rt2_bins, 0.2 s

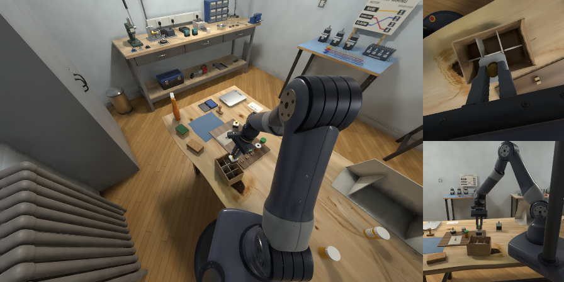R 420 169 180, -22 24 -94, 73 68 0, 15. Base. Camera 13 175 810, 58 17 -79, 28 -96 0

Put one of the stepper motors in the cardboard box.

0 124 129 128 128 128 132 254 128 128 128
